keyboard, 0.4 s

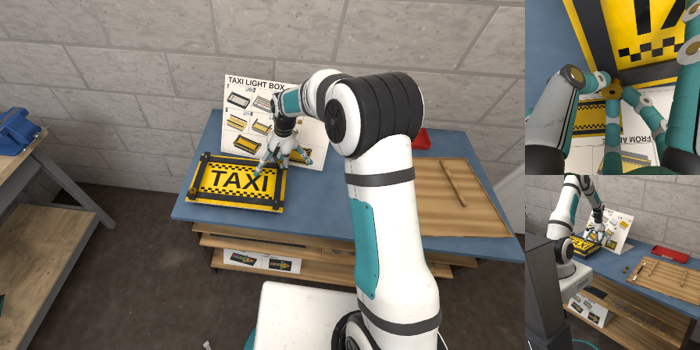R 67 708 589, 0 100 0, -25 0 97, 20, tips 0 -17 146, 99 -32 140, 11 14 146, -11 16 146, -101 -33 139. Base. Head 8 53. Camera 796, 0 80 60, 100 0 0

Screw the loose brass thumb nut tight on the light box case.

> e15 x15 thumb 0 -3 2 index -5 2 3 middle 1 2 1 ring -1 1 1 little 2 0 1
